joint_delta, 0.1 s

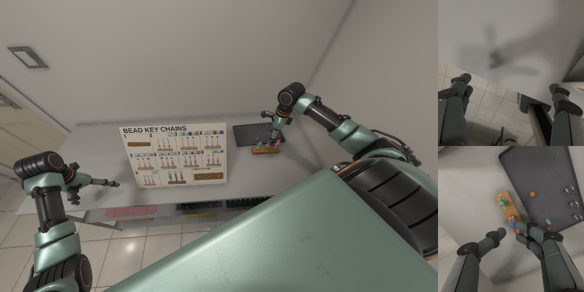R joints 0 63 108 64 -97 63, 412 -464 933, 0 0 -100, 69 -73 0, 15, tips 0 -17 146, 12 16 148, -12 16 148. L joints 23 17 90 17 -113 90, 522 340 876, 0 0 -100, 0 -100 0, 126, tips 0 75 145, 12 -74 147, -12 -74 147. Torso joints 734. Base. Camera 119 -33 1486, 52 -26 -81, -44 -90 0

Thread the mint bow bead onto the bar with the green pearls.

R500500500500500500574t500453503i500545503m500542503 B500500500
